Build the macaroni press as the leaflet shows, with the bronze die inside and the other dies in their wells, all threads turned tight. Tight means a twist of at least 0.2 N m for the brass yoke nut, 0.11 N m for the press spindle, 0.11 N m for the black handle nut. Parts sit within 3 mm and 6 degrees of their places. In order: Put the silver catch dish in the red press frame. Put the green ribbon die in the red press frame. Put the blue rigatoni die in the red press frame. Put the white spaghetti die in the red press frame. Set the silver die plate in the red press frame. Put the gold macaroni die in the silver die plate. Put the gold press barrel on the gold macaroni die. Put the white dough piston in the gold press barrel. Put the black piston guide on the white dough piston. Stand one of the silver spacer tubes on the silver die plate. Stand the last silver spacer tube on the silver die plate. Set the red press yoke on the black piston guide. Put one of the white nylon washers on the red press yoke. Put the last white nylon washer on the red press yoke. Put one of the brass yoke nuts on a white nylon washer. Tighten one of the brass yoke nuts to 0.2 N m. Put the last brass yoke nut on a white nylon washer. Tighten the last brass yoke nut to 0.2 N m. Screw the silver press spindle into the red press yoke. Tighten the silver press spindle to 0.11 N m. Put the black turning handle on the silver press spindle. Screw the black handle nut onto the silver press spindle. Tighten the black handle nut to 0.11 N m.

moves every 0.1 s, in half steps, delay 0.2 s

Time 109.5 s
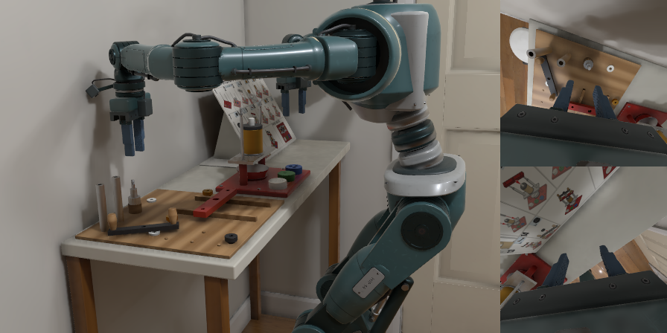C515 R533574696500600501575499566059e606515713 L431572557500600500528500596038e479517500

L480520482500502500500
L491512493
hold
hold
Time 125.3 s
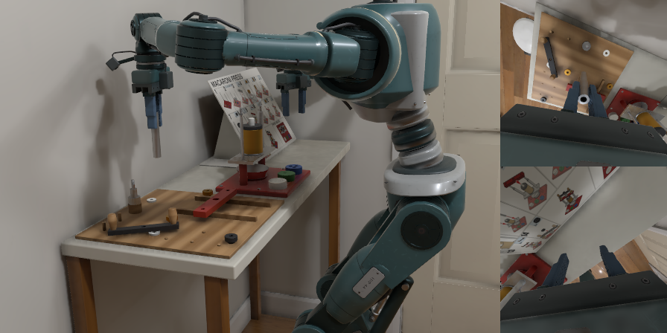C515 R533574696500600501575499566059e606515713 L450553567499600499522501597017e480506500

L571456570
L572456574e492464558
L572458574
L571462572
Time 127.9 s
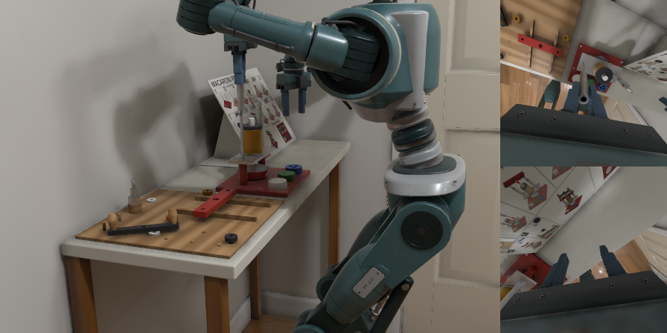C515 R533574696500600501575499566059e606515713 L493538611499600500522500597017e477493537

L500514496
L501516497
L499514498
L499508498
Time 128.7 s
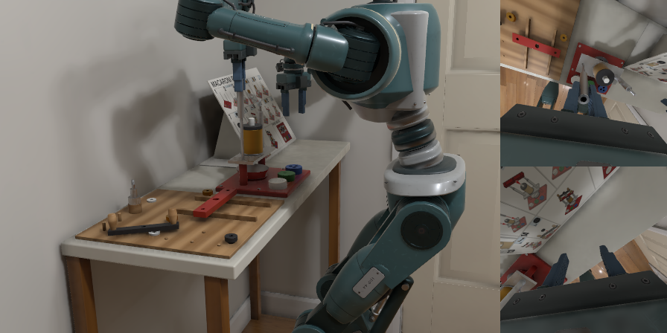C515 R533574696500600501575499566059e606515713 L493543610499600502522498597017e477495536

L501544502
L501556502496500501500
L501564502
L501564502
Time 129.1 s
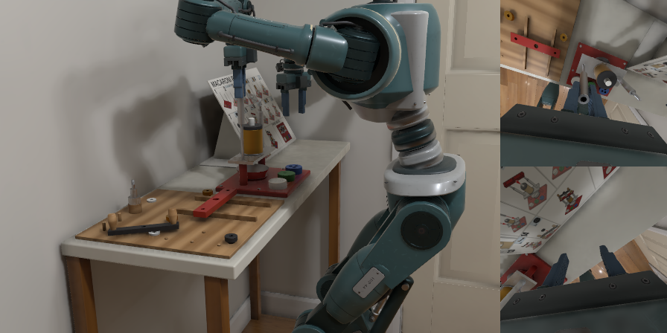C515 R533574696500600501575499566059e606515713 L493550611499600500522500597017e476499538

L500566500
L500564500
L500548500
L500532500
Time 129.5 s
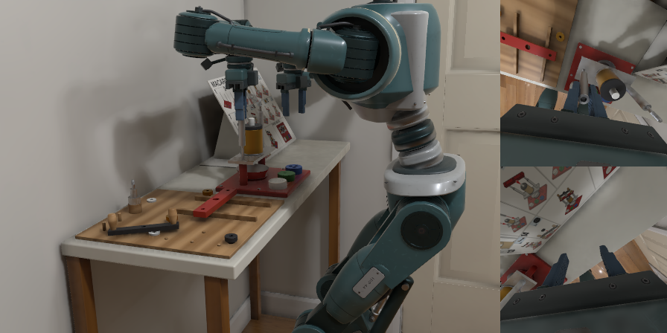C515 R533574696500600501575499566059e606515713 L493563611499600499523501597017e475505539

L500516500
hold
hold
L500502500500500500512
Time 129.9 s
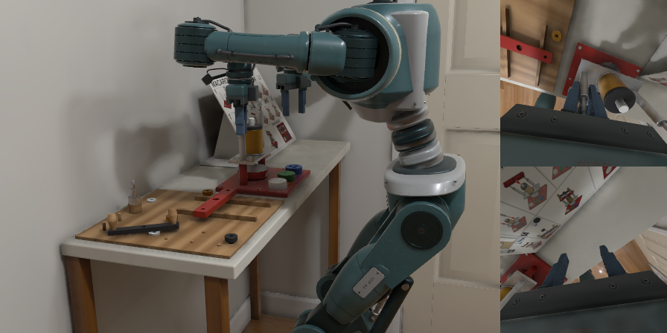C515 R533574696500600501575499566059e606515713 L493571611499600499523501597017e474509539

hold
hold
hold
hold
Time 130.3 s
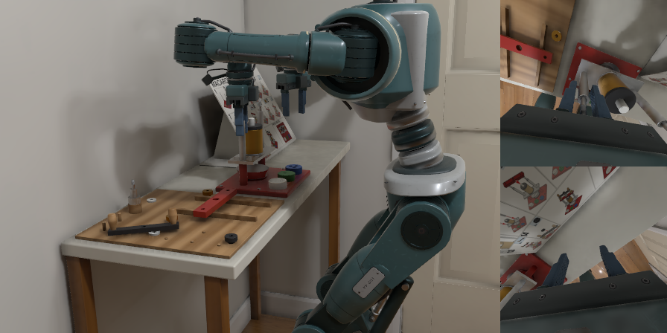C515 R533574696500600501575499566059e606515713 L493571611499600499523501597029e474509539

hold
L500488500e501486497
L500474500
L500458500
L497452499
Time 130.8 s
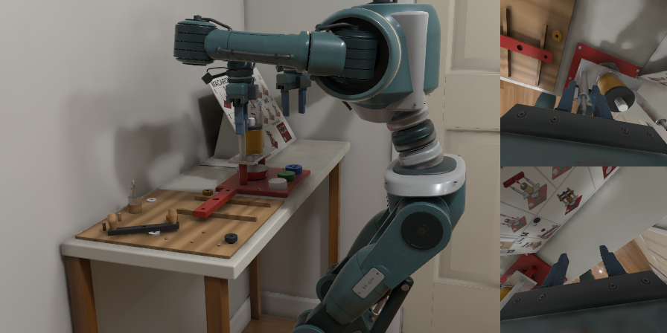C515 R533574696500600501575499566059e606515713 L493568611499600499523501597029e475507539

L494462500500496500500
L486478503500490500500
L467488504500480500500
L449492502500472500500
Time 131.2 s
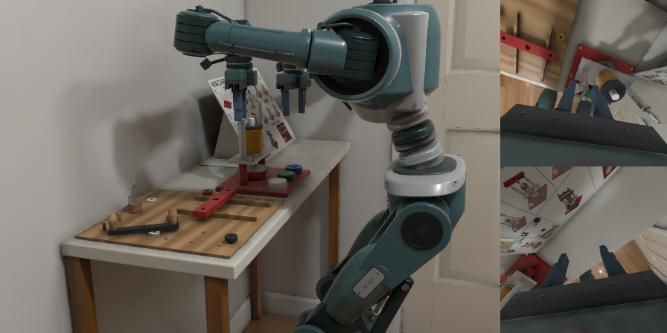C515 R533574696500600501575499566059e606515713 L492560611499600499519501598029e475503538

L444498493500468500500
L444506482500466500523
L454514468500464500500
L465520457500464500500
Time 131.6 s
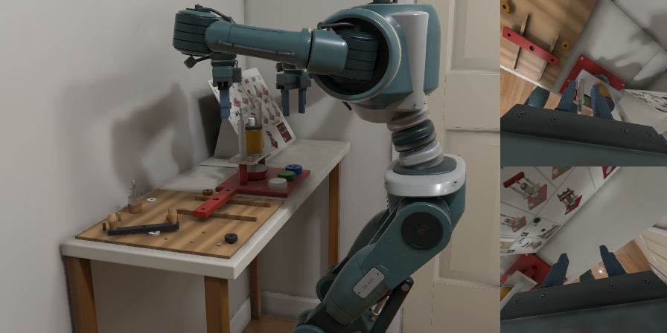C515 R533574696500600501575499566059e606515713 L480560609499600499495501600033e475503535

L479526450501466502500
L491530448501466502500
L500530447500466500500
L503532445499464498500
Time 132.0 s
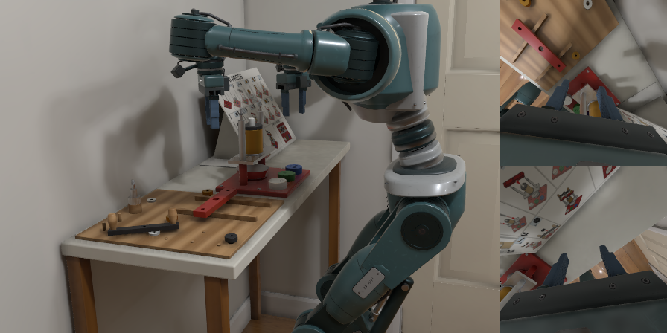C515 R533574696500600501575499566059e606515713 L475565599499600500469500595052e474506524

L505532449500464500500
L507534450500464500500e508506452
L509534450500466500500
L509536450500466500500
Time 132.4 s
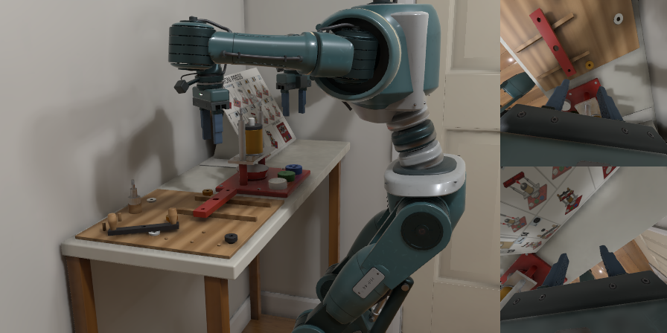C515 R533574696500600501575499566059e606515713 L476573587499600500444500583052e476509513

L508540452500466500500
L507538455500466500500
L507540455500466500500
L505544456500464500500
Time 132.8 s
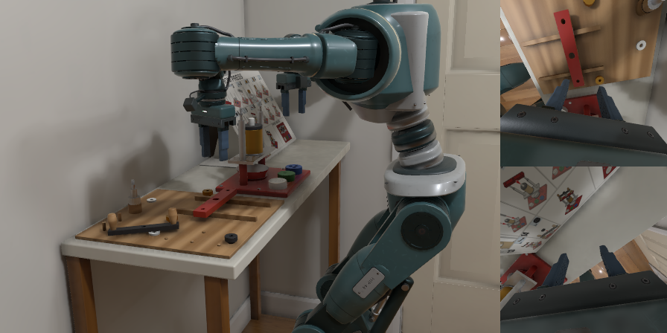C515 R533574696500600501575499566059e606515713 L478581576499600500424499565052e478512503

L500546460500466500500
L498546465497468499500
L497540475497474499500
L497530486500482500500
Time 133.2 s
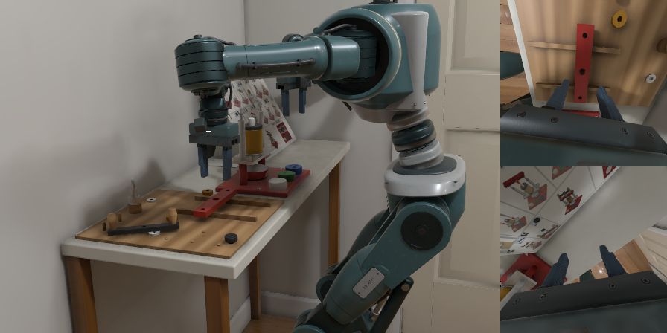C515 R533574696500600501575499566059e606515713 L478591567499600499410500543052e481517495

L500514494501490502500
hold
hold
hold
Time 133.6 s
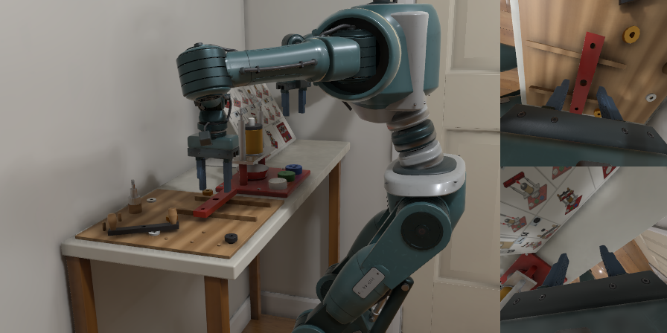C515 R533574696500600501575499566059e606515713 L478595565499600499406499534052e482519494

hold
L501506502
L501516502
L500528500499500498500
L498534501
L500530500
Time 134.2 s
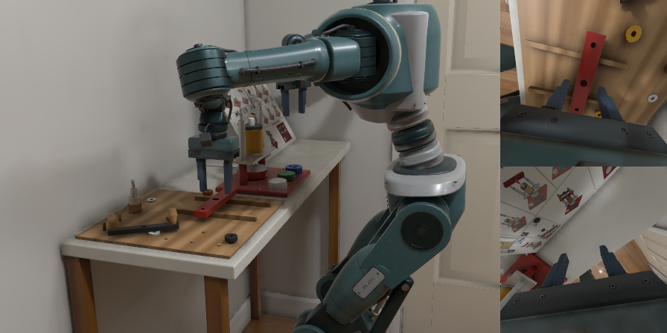C515 R533574696500600501575499566059e606515713 L478597566499600499406499535052e482521495

L500520500502500499460
L500510500502500499460
L500504500500500500460
L500502500500500500460
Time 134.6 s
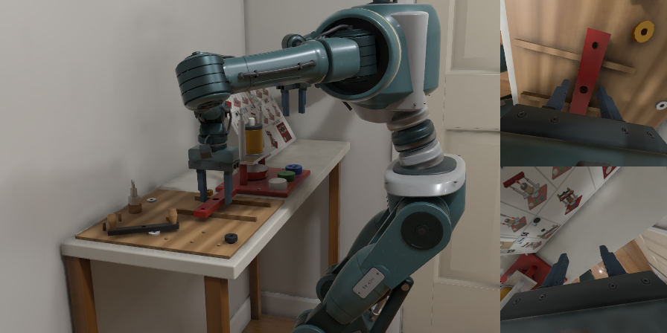C515 R533574696500600501575499566059e606515713 L478603566500600500406500535045e482523495

hold
hold
L500492500e499488498
L501480502
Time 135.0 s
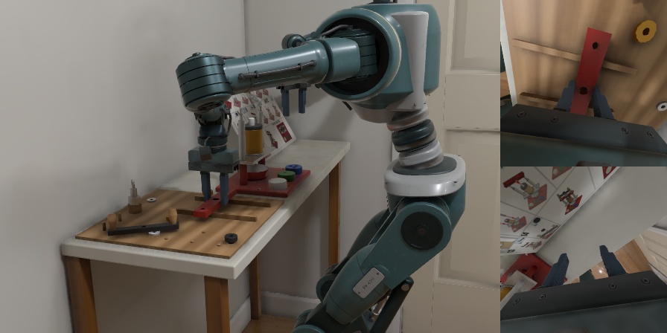C515 R533574696500600501575499566059e606515713 L478603566500600499406500535032e482523495

L505464509
L512450515
L522430524
L531418531
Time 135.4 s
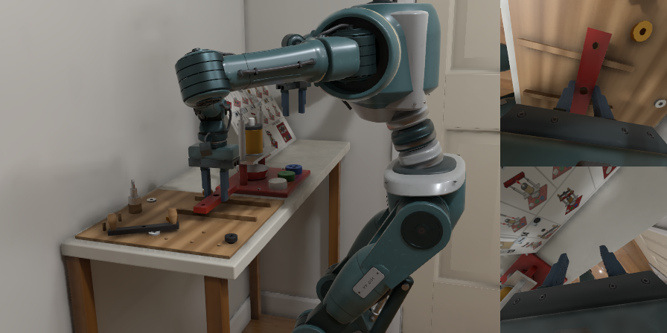C515 R533574696500600501575499566059e606515713 L479598567500600500406500535032e481520496

L535414536
L538414539
L539416543e487454545
L539420547
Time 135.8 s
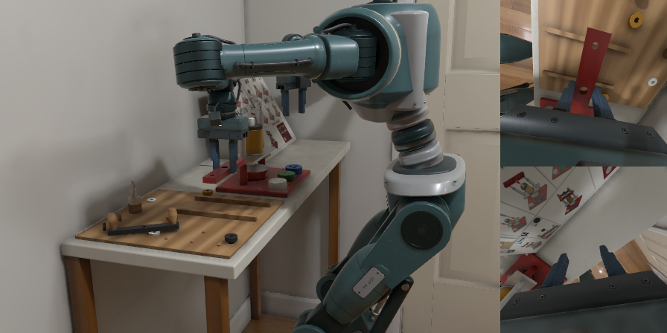C515 R533574696500600501575499566059e606515713 L486581574500600500406500534032e479512501

L537422554
L537428559
L533434567
L530436574501500502500
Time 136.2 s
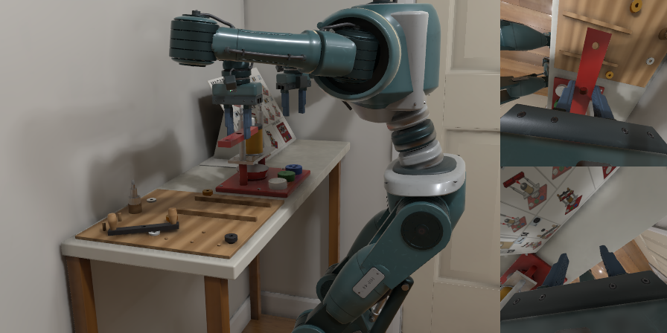C515 R533574696500600501575499566059e606515713 L494564585500600500406500534032e476503515

L524446583
L517456587
L509466595
L502476597e517482587
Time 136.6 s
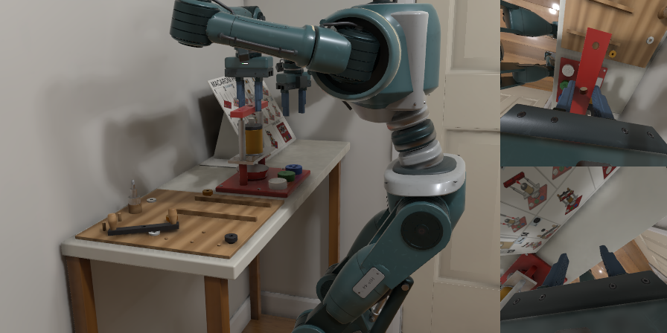C515 R533574696500600501575499566059e606515713 L500551602499600499406499534032e476496534

L497490589
L492502576
L491512550
L493514526
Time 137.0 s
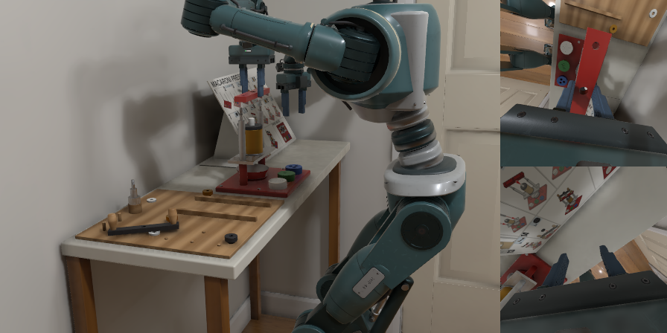C515 R533574696500600501575499566059e606515713 L500548622499600499406499534032e480494552

L495508508
hold
hold
hold
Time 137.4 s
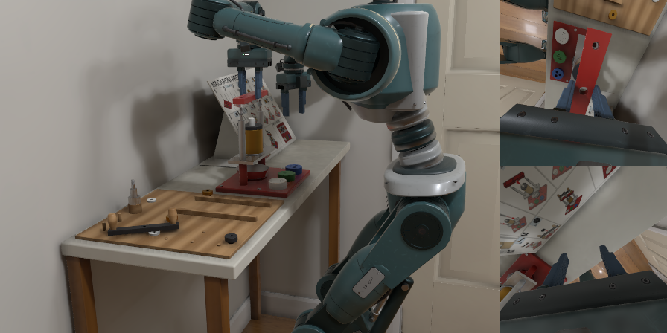C515 R533574696500600501575499566059e606515713 L499550628499600500406499534032e481496555

hold
L500498500
L499502498
L499508498
L500512500
L502512499
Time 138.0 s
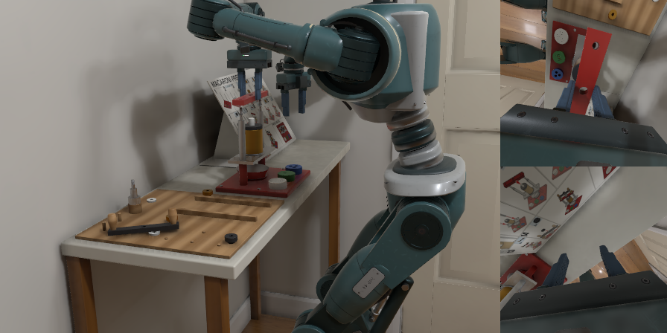C515 R533574696500600501575499566059e606515713 L499552628499600500406499534032e480496555

L502512499
hold
hold
L500496500
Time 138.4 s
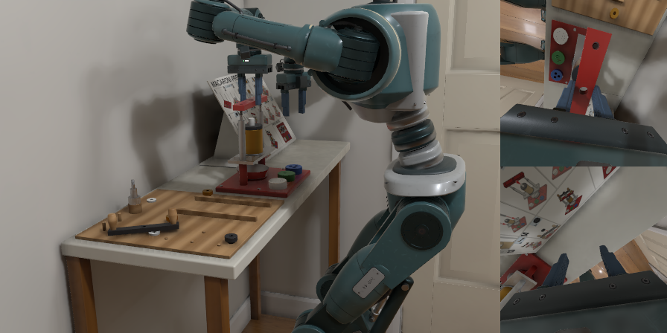C515 R533574696500600501575499566059e606515713 L499555628499600500406499534032e480498555

hold
L500498500
L502504499503500503500
L503510497508500505500
L503510497508500504500
L501510497
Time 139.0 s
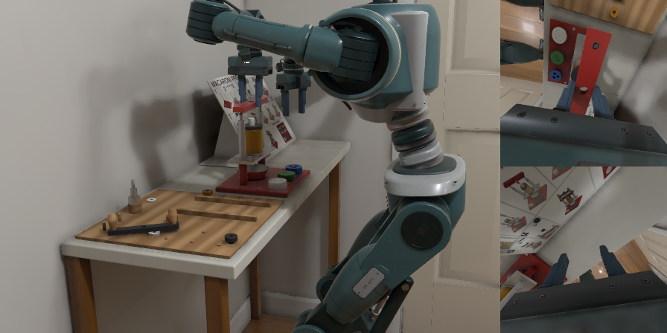C515 R533574696500600501575499566059e606515713 L499556628496600503406495534032e480498554

L502512499
L502514499
L502514499495500498500
L501512502492500496500
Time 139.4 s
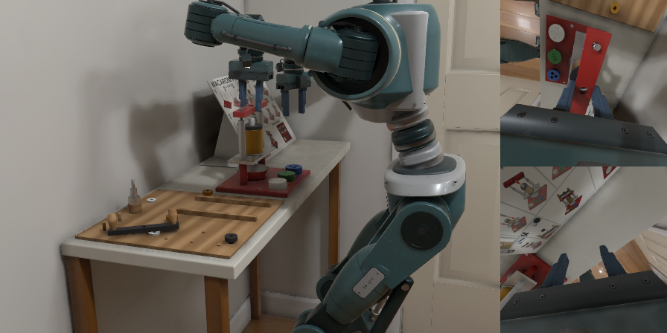C515 R533574696500600501575499566059e606515713 L499559628496600504406495534032e479500553

L501508502494500496500
L500502500497500497500
hold
hold
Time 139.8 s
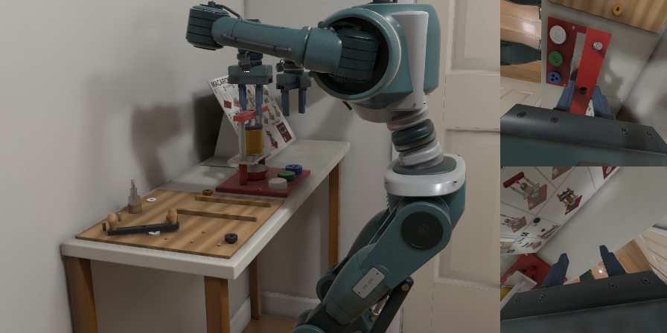C515 R533574696500600501575499566059e606515713 L499561628499600500406499534032e479501555

L500502500498500501512
hold
hold
hold
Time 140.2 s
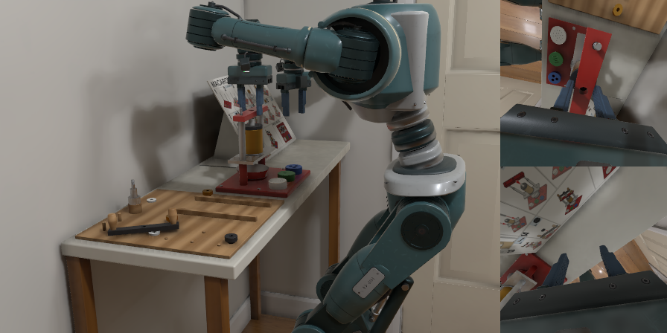C515 R533574696500600501575499566059e606515713 L499562628499600500406499535044e480501556

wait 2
L500488500
L498476501
L493472498500502500500
L480472492500508500500
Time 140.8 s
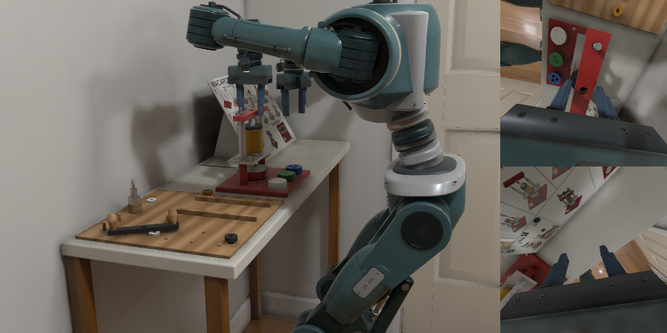C515 R533574696500600501575499566059e606515713 L499560628499600499406499535044e480500556

L455478482500518500500
L432486472500524500496
L415500461500528500500
L411514456500532500500
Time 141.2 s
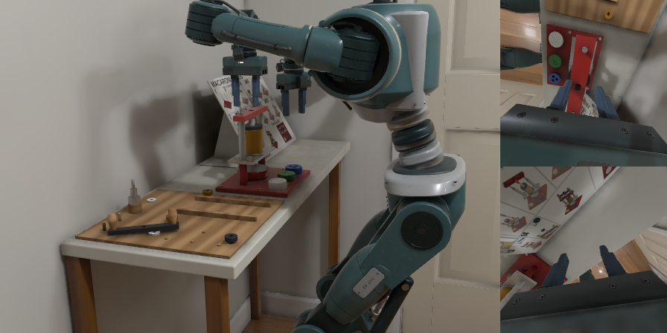C515 R533574696500600501575499566059e606515713 L492554625499600499410499543044e478499550

L414528451500534500500
L417538450500534500500
L421548448500534500500
L427554448500532500500
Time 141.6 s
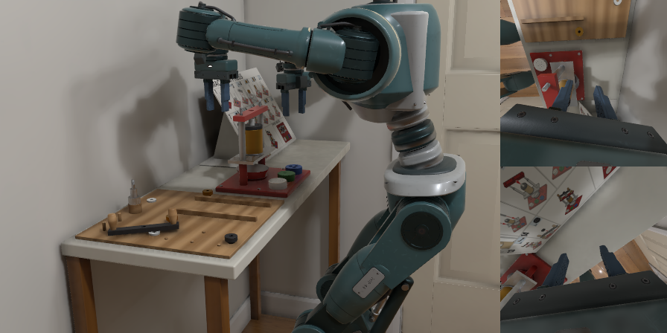C515 R533574696500600501575499566059e606515713 L473559615499600499423500564040e475505538

L431560447501534502500e495524457
L436562449501534502500e497526463
L441566449498532501500
L441572449498534501500
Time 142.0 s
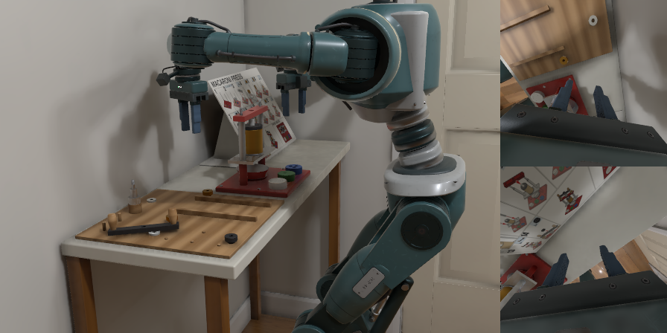C515 R533574696500600501575499566059e606515713 L457571603499600500442500581040e474511529

L443572451500534500500
L448572451500532500500
L452570456501530502500
L459562464501526502500
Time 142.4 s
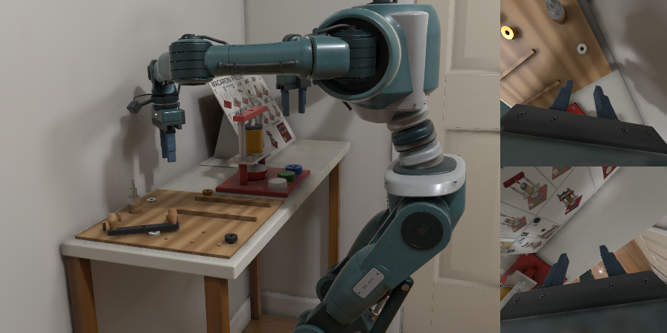C515 R533574696500600501575499566059e606515713 L446585593500600499462501592040e474518525

L472546476500520500500
L484530487500512500500
L494514496
hold
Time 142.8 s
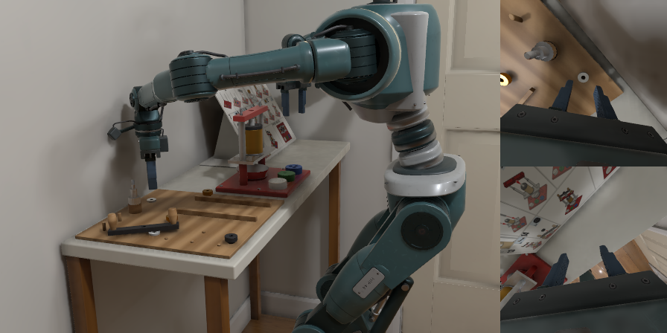C515 R533574696500600501575499566059e606515713 L436599584500600499481501598040e474525523

L500500500
hold
hold
L500506500500502500500
L501512502
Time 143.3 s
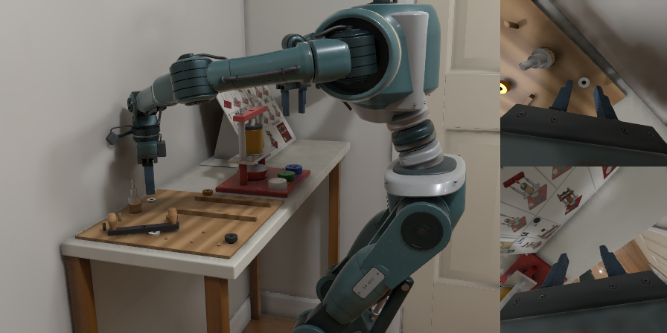C515 R533574696500600501575499566059e606515713 L436600584500600499482501598040e474525523

L501520502
L500526500
L500524500
L500516500
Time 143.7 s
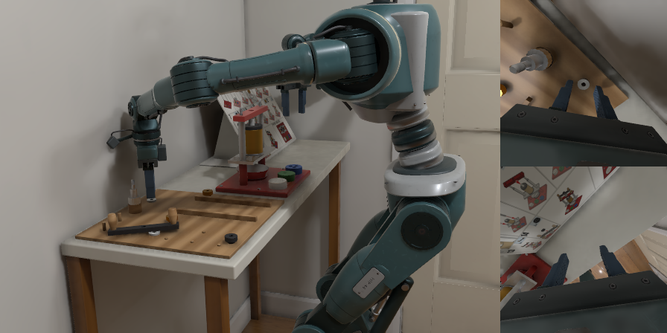C515 R533574696500600501575499566059e606515713 L436604584500600499483501599040e474528524

hold
L500502500501500502460
hold
L500500500
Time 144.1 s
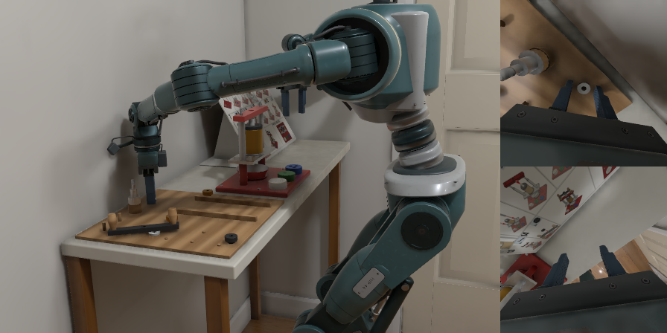C515 R533574696500600501575499566059e606515713 L436607584499600499483501599034e475529524

hold
hold
hold
L500490500
L501480502
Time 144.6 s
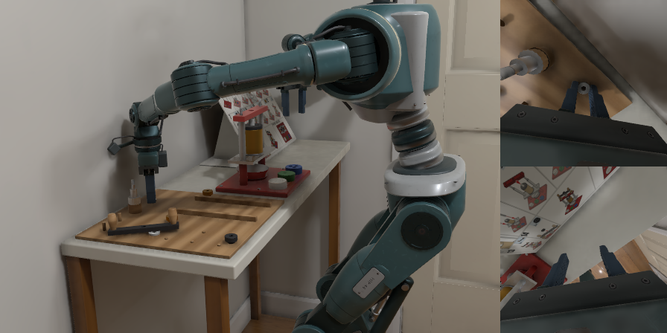C515 R533574696500600501575499566059e606515713 L436607584499600499483501599022e475529524

L507470508
L519462516
L535448530
L548438542
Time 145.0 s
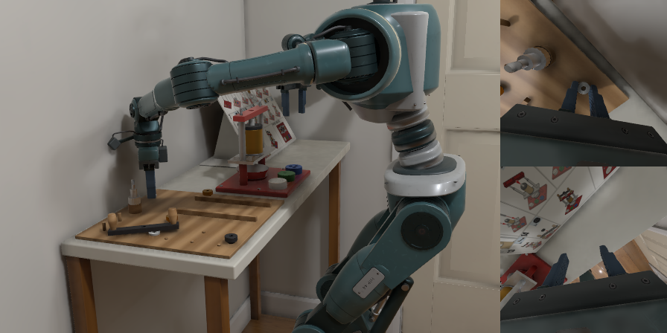C515 R533574696500600501575499566059e606515713 L437602585499600499483500599021e474526523

L557434549499502498500
L561432554
L563436554e497462531
L563438554
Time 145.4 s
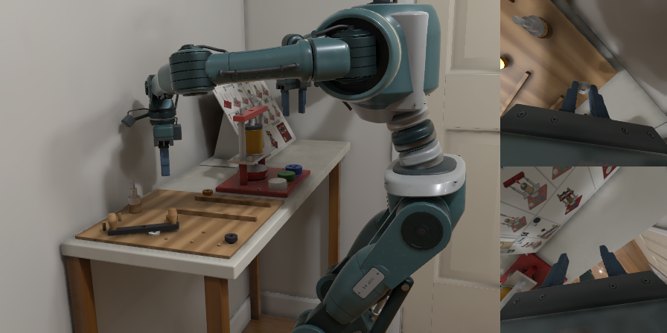C515 R533574696500600501575499566059e606515713 L448588595499600499484501599021e473519527

L564438557500502500500
L566440559
L568442558
L568444558
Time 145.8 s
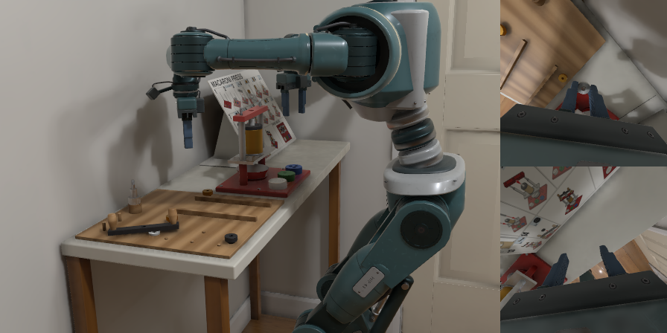C515 R533574696500600501575499566059e606514713 L462574608499600499485501599021e474511535

L568448558500502500500
L569450560
L572452561
L572456561500502500500
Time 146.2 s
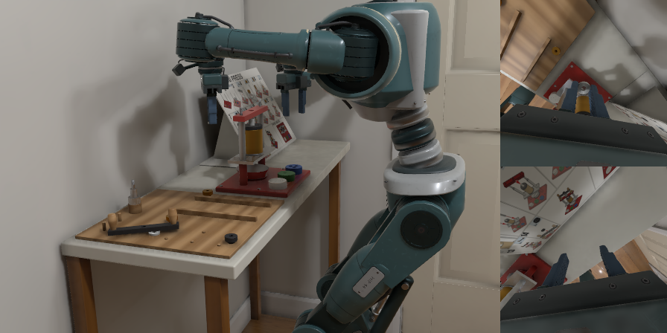C515 R533574696500600501575499566059e606514713 L477562621498600499485501599021e476505548

L572460563
L574466562
L568476558
L559488551
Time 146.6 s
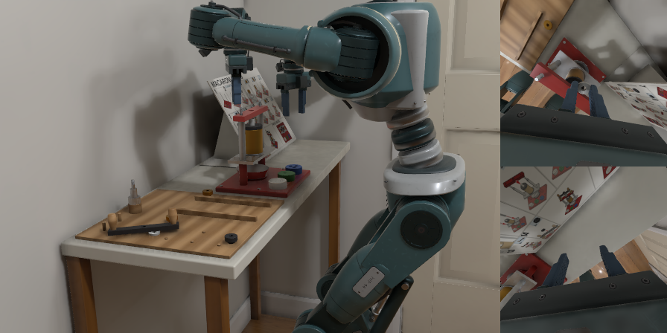C515 R533574696500600501575499566059e606514713 L494552635498600499486501599021e483500563

L540500532
L521508518
L507508508
L501504502
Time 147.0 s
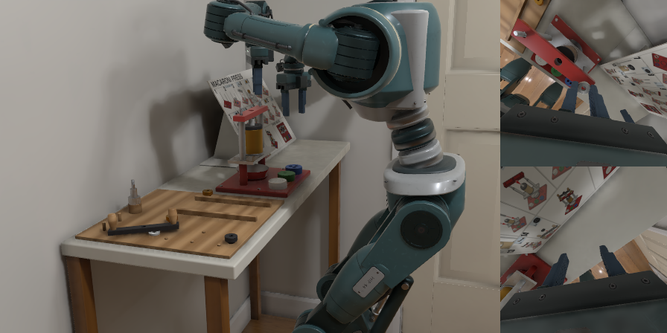C515 R533574696500600501575499566059e606514713 L505550644498600499486501599021e488499572

hold
hold
hold
L498508501500502500500
L498518501
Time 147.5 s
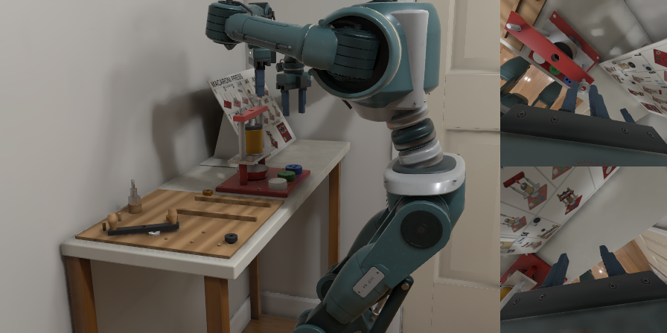C515 R533574696500600501575499566059e606514713 L505551645498600499486500599021e488499572

L500520500
L500518500
L500510500
hold
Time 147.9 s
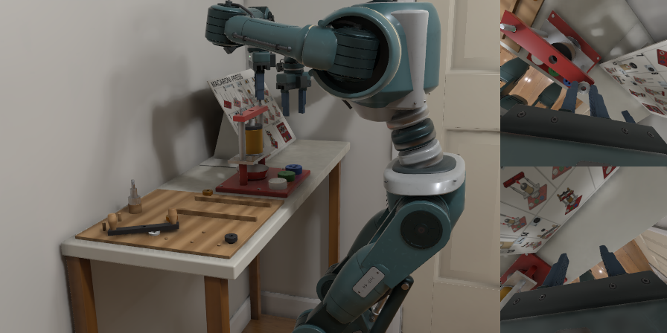C515 R533574696500600501575499566059e606514713 L505554645498600499487500599021e488501572

hold
L500506500
L500512500
L500516500
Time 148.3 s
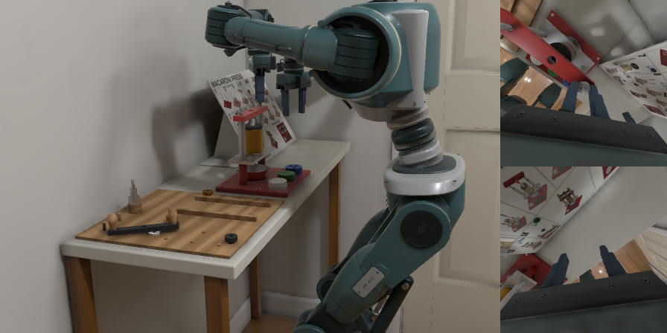C515 R533574696500600501575499566059e606514713 L505556645498600499487500599021e488502572

L499514498
L499508498
hold
hold
